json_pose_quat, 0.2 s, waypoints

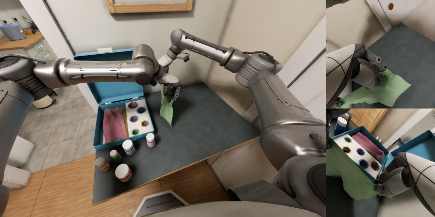R 702 -116 198, 12 2 -99, -14 99 0, 0, tips 17 42 134, 25 54 136, 6 51 135, -11 51 132. L 529 -139 198, 0 0 -100, -14 99 0, 0, tips 18 -45 133, 30 -54 135, 7 -55 135, -11 -52 132. Base. Head -12 46. Camera 136 -17 556, 68 -14 -72, -20 -98 0
{"right": {"position": [0.702, -0.116, 0.198], "rotation": [0.063, -0.071, 0.995, 0.007], "gripper": 0.000, "thumb": [0.017, 0.042, 0.134], "index": [0.025, 0.054, 0.136], "middle": [0.006, 0.051, 0.135], "ring": [-0.011, 0.051, 0.132]}, "left": {"position": [0.529, -0.139, 0.198], "rotation": [0.002, 0.071, -0.997, 0.000], "gripper": 0.000, "thumb": [0.018, -0.045, 0.133], "index": [0.030, -0.054, 0.135], "middle": [0.007, -0.055, 0.135], "ring": [-0.011, -0.052, 0.132]}, "base": [0.000, 0.000, 0.000], "head": [-0.202, 0.799]}

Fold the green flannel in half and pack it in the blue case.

{"right": {"position": [0.705, -0.130, 0.183], "rotation": [0.061, -0.072, 0.996, 0.003], "thumb": [0.018, 0.057, 0.128], "index": [0.022, 0.042, 0.131], "middle": [0.006, 0.045, 0.133], "ring": [-0.011, 0.052, 0.132]}, "left": {"position": [0.530, -0.153, 0.183], "rotation": [0.000, 0.071, -0.997, 0.001], "thumb": [0.021, -0.073, 0.119], "index": [0.020, -0.038, 0.127], "middle": [0.006, -0.045, 0.130], "ring": [-0.011, -0.051, 0.132]}, "base": [0.000, 0.000, 0.001]}
